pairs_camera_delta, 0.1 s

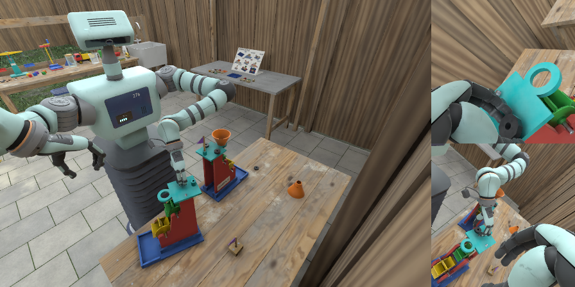R -295 58 454, -6 78 62, 75 -38 54, 34, tips 13 16 104, 20 63 105, 6 62 105. L -137 137 774, 0 81 58, -47 -51 72, 31, tips 13 -18 105, 20 -62 106, 5 -61 105. Base. Camera 867, -3 -81 -59

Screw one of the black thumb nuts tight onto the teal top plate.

R: position x=-1 y=+1 z=-1 grip=+1 thumb thumb_x=+0 thumb_y=+0 thumb_z=+0 index index_x=+0 index_y=+0 index_z=+0 middle middle_x=+0 middle_y=+0 middle_z=+0 | L: position x=+0 y=+0 z=-1 rotation rx=-0.3 ry=-17.9 rz=-13.6 grip=-21 thumb thumb_x=+0 thumb_y=-5 thumb_z=+0 index index_x=+0 index_y=+6 index_z=+0 middle middle_x=+0 middle_y=+5 middle_z=+0 | base forward=+0 left=+0 turn_left=+0.0
